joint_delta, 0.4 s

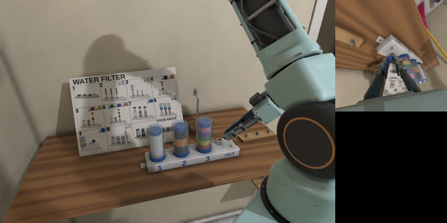R joints 20 47 -55 133 85 78 14, 320 -235 942, 57 31 -76, -48 88 0, 21. Torso joints 414. Base. Camera 0 336 1367, 67 -58 -47, -68 -74 -5

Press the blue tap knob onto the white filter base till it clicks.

R517503499510493504477490 B500500500
